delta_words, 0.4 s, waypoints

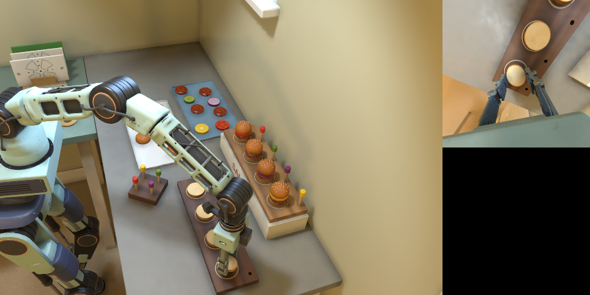R 62 981 585, 0 100 1, 46 -1 89, 45. Base. Camera 1044, 3 69 73, 100 -4 0

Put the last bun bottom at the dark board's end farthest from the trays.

R right 1 down 2 tipnear 1 close 1 B500500500
